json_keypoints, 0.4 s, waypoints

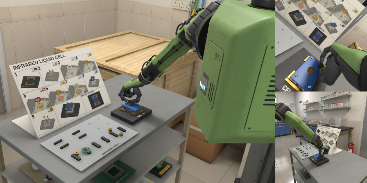R 199 -719 45, 0 0 -100, 84 -55 0, 7, tips 14 31 106, 24 63 107, 7 44 75, -10 40 66. Base. Camera 320 457 658, -12 -90 -42, -99 10 7
{"arm": {"points": [198.7, -719.2, 164.8, 187.4, -711.4, 44.8, 210.4, -726.4, 44.8], "thumb": [13.6, 31.1, 106.3], "index": [23.7, 62.8, 107.5], "middle": [6.6, 44.3, 74.5], "ring": [-9.8, 40.4, 66.5]}, "base": [0.0, 0.0, 0.000]}

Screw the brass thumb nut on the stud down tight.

{"arm": {"points": [198.9, -719.5, 165.0, 190.7, -713.6, 45.0, 207.4, -724.6, 45.0], "thumb": [11.3, 39.7, 105.1], "index": [24.5, 52.5, 105.3], "ring": [-9.8, 40.4, 66.6]}}
